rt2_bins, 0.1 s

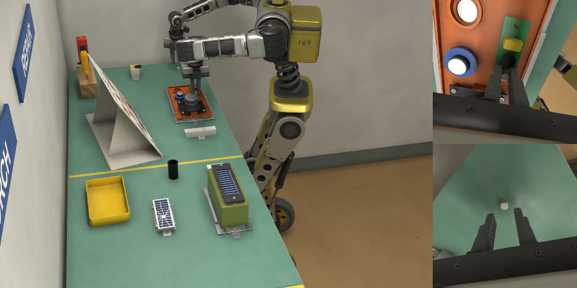R 483 -364 45, 0 0 -100, -98 19 0, 30. L 357 -82 43, 0 0 -100, -95 -32 0, 12. Base. Camera 63 1925 1090, 8 -83 -54, -99 -11 1

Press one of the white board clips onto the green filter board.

0 128 128 128 128 128 128 186 128 128 126 128 128 128 254 128 128 128
